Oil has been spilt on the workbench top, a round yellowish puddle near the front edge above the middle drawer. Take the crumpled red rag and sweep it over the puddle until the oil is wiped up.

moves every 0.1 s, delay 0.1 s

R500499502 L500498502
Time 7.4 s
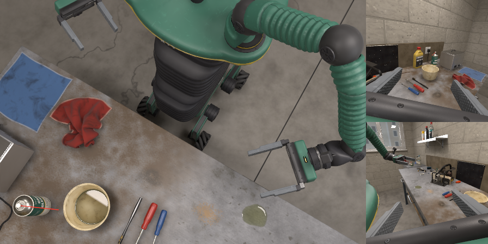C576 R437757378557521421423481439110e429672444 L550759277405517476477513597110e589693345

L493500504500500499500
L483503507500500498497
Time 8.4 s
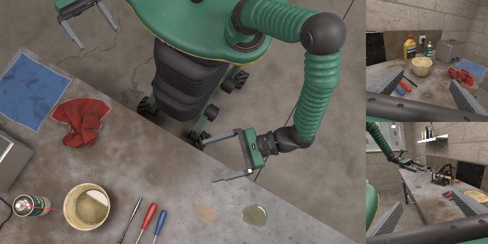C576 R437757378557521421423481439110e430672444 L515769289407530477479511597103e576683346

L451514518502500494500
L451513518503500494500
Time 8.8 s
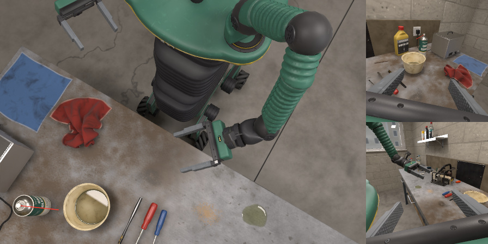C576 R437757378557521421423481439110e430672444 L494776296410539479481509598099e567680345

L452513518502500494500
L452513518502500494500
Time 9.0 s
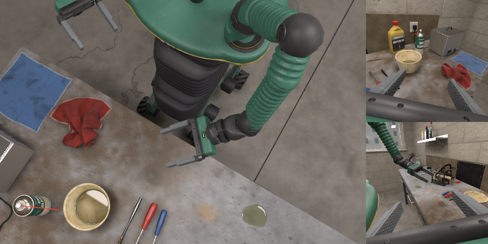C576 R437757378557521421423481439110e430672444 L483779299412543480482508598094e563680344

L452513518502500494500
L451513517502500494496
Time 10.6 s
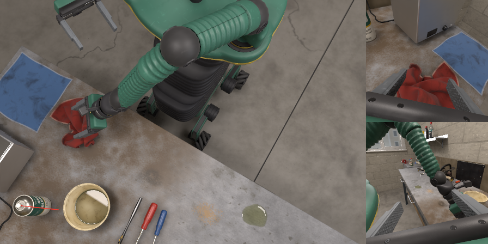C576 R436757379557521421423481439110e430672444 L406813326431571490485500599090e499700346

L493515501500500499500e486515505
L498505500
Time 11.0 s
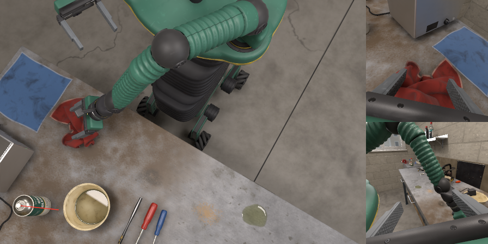C576 R436757378557521421423481439110e430672444 L403819327432573490485500599090e494706348

hold
hold
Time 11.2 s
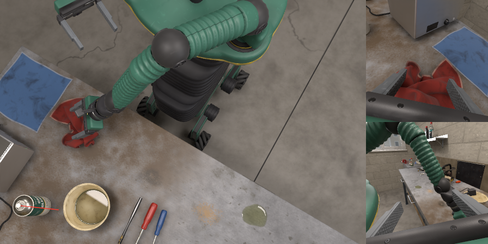C576 R437757378557521421423481439110e430672444 L403819327432573490485500599090e493706348

hold
L502497500
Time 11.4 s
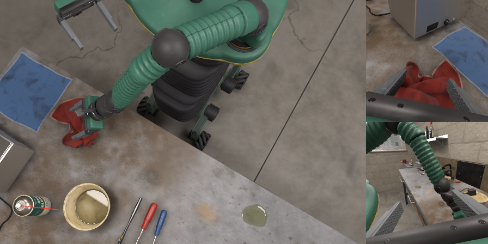C576 R436757378557521421423481439110e430672444 L403819327432573490485500599090e493706348

L502496500
hold
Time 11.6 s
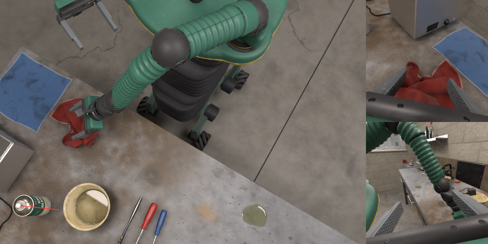C576 R436757378557521421423481439110e430672444 L403819327432573490485500599090e494706348

hold
L502500501
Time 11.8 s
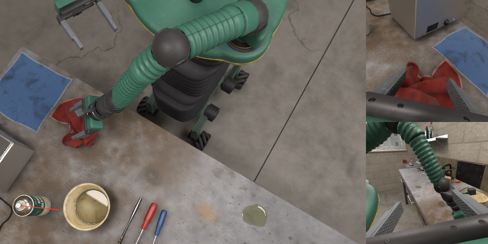C576 R436757378557521421423481439110e430672444 L403819327432573490485500599090e494706348

L503509502
L504519504
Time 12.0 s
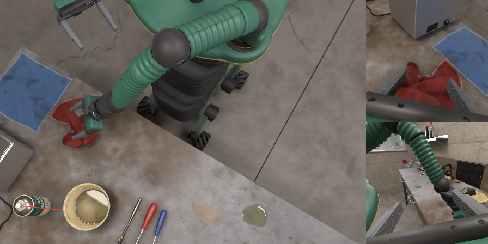C576 R436757378557521421423481439110e430672444 L403819327432572490485500599090e494706348

L504524503
L503525502
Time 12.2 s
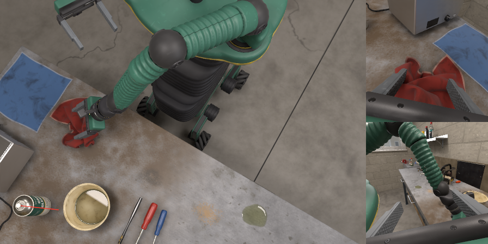C576 R436757378557521421423481439110e430672444 L404824327432573490485500599090e492708349

L502521500
L502515500
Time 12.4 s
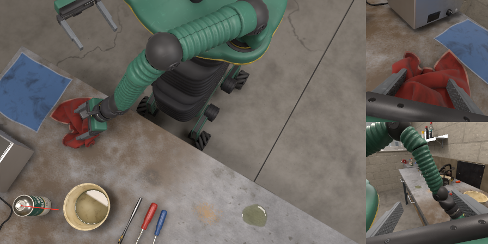C576 R436757378557521421423481439110e430672444 L404830328432573490485500599090e489712349

L502510501500500500497
L502506501500500500508
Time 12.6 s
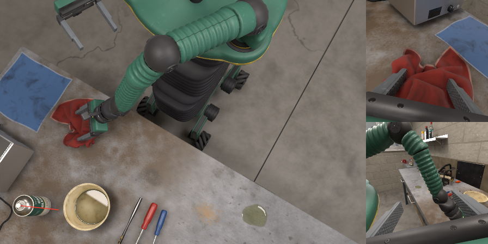C576 R436757378557521421423481439110e430672444 L404833327432572490485500599089e488715349

hold
L502505501
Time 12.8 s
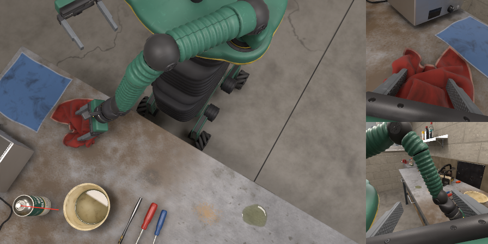C576 R437757379557521421423480439110e430672444 L404833327431572489485501599088e487716350

hold
hold
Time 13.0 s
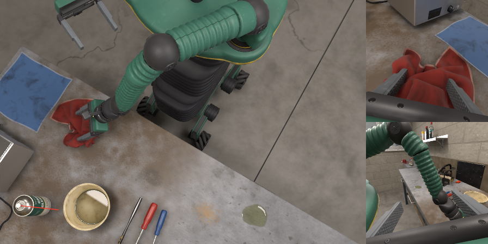C576 R437757379557521421423481439110e430672444 L404833327431572489485501599088e487716350

hold
hold
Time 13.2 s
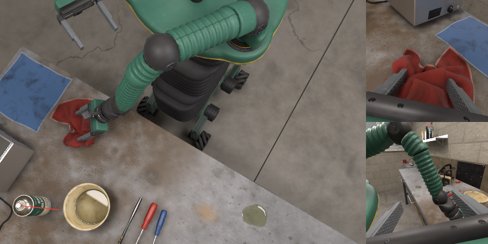C576 R437757379557521421423481439110e430672444 L404833327431572489485501599088e487716350

hold
L502504501502500499490
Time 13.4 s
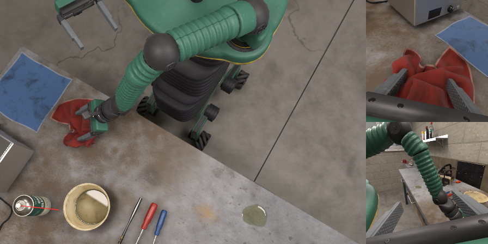C576 R437757379557521421423481439110e430672444 L404833327431572489485501599088e487716350

L502503501502500499490
L502503501502500499490
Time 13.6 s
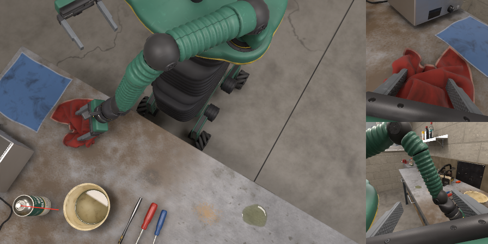C576 R437757379557521421423481439110e430672444 L404833327431572489485502599080e487716350

L502504503502500499490
L502504503502500499490
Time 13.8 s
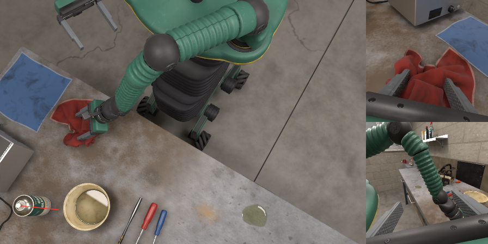C576 R437757378557521421423481439110e430672444 L404833327431572489485501599071e487716350

L502504503502500499490
L502504503502500499490
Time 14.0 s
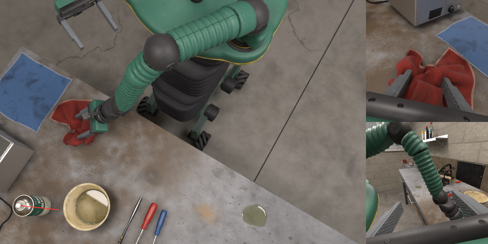C576 R437757379557521421423481439110e430672444 L404833327431572489485502599061e487716350

L502504503502500499490
L502504503502500499490
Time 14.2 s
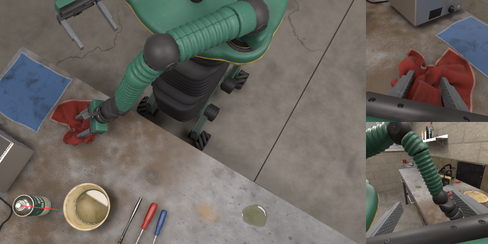C576 R437757379557521421423481439110e430672444 L404833327432572489485501599051e487716350

L502504503502500499490
L502504503502500499490
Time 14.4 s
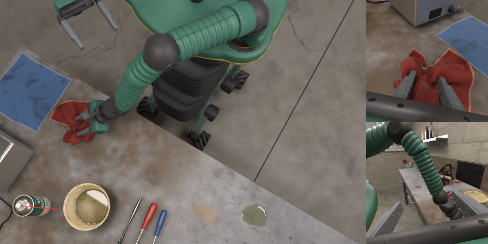C576 R437757379557521421423481439110e430672444 L404833327432572489485501599042e487716350

L503504503501500499490
L503504503501500499490
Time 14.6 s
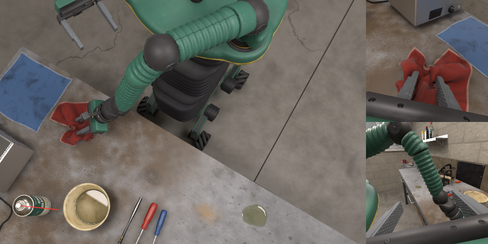C576 R437757379557521421423481439110e430672444 L404833327431572489485501599032e487716350

L502504503502500499490
L502504502502500499490
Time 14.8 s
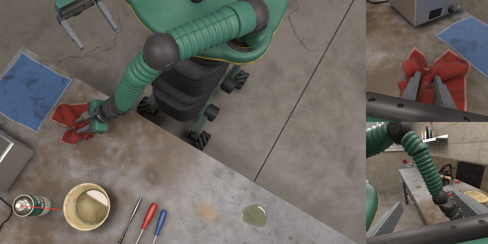C576 R437757379557521421423481439110e430672444 L404833327431572488485501599023e487716350

L502504502501500499490
L502504502501500499490
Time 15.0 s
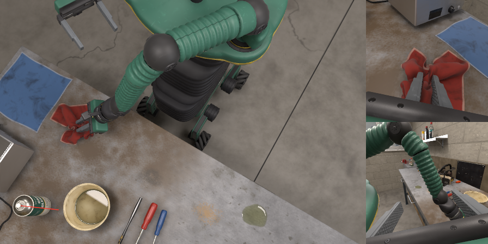C576 R437757379557521421423481439110e430672444 L404833327431572489485501599014e487716350

L503504503501500499494
L503504503501500499494
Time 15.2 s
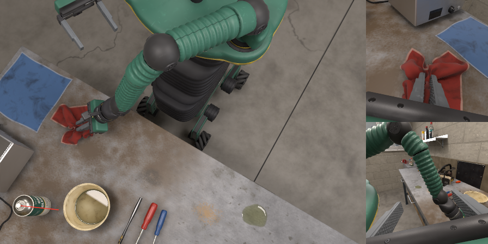C576 R437757379557521421423481439110e430672444 L404833327431572489485501599008e487716350

hold
hold
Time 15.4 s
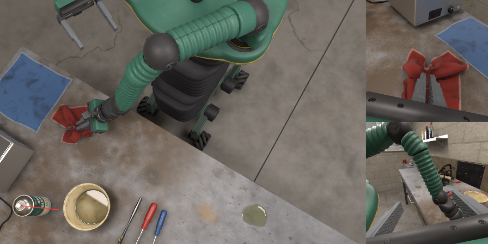C576 R437757379557521421423481439110e430672444 L404833327431572489485501599007e487716350

hold
hold
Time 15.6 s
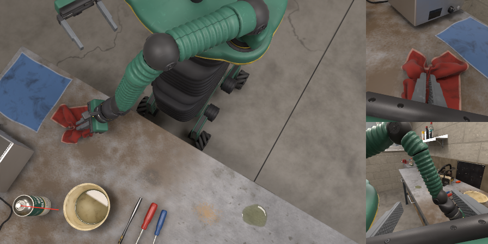C576 R437757379557521421423481439110e430672444 L404833327431572489485501599007e487716350

hold
hold
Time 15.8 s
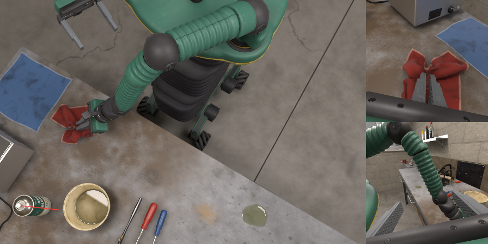C576 R437757379557521421423481439110e430672444 L404833327431572489485501599007e487716350

hold
hold
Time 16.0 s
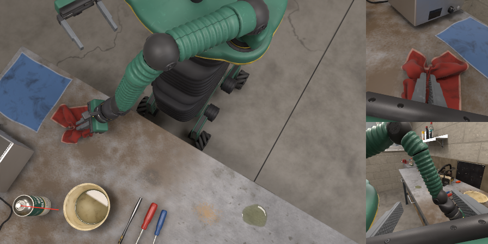C576 R437757379557521421423481439110e430672444 L404833327431572489485501599007e487716350

hold
hold
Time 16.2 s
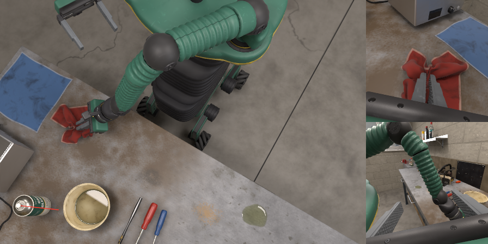C576 R437757379557521421423481439110e430672444 L404833327431572489485501599007e487716350

hold
hold
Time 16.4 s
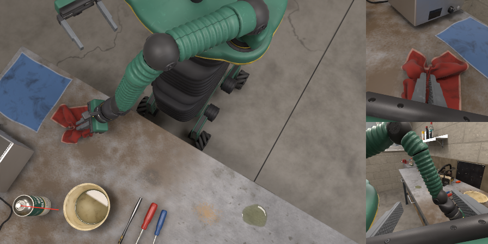C576 R437757379557521421423481439110e430672444 L404833327431572489485501599007e487716350

hold
hold
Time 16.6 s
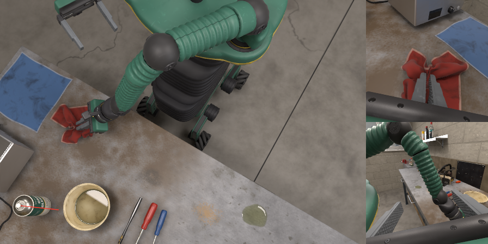C576 R437757379557521421423481439110e430672444 L404833327431572489485501599007e487716350

hold
hold
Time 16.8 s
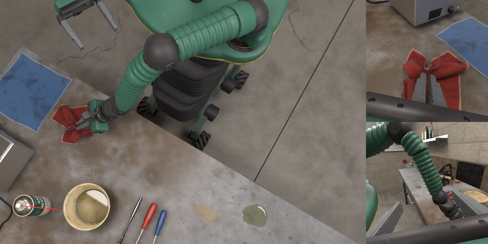C576 R437757379557521421423481439110e430672444 L404833327431572489485501599007e487716350

hold
hold
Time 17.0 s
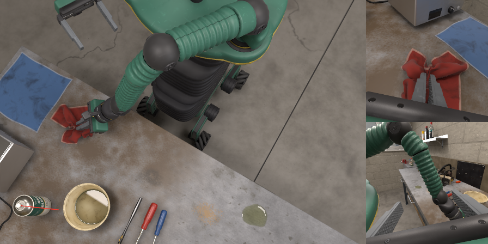C576 R437757379557521421423481439110e430672444 L404833327431572489485501599007e487716350

hold
hold
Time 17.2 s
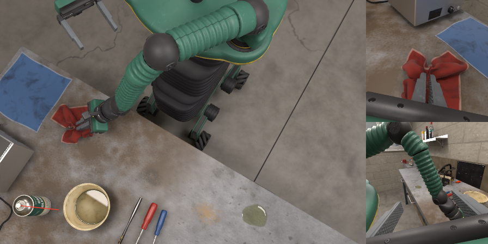C576 R437757379557521421423481439110e430672444 L404833327431572489485501599007e487716350

hold
hold
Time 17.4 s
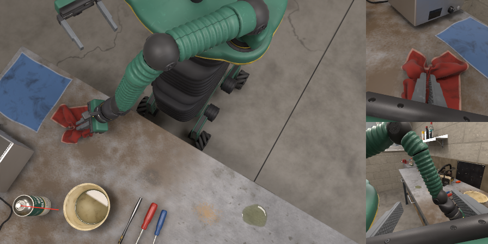C576 R437757379557521421423481439110e430672444 L404833327431572489485501599007e487716350

hold
hold
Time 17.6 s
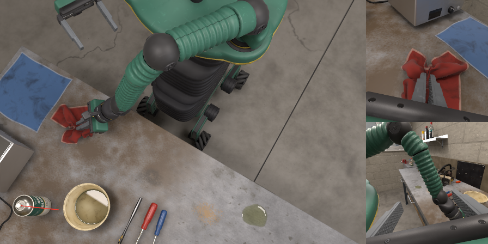C576 R437757379557521421423481439110e430672444 L404833327431572489485501599007e487716350

hold
hold
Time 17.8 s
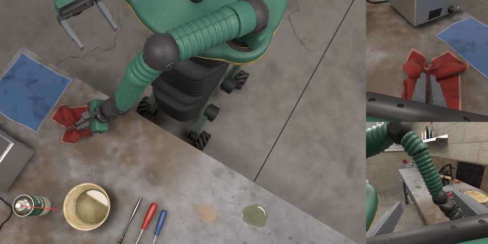C576 R437757379557521421423481439110e430672444 L404833327431572489485501599007e487716350

hold
hold
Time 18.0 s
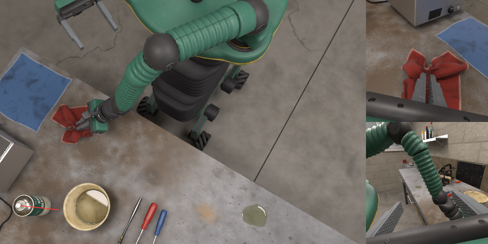C576 R437757379557521421423481439110e430672444 L404833327431572489485501599007e487716350

hold
hold
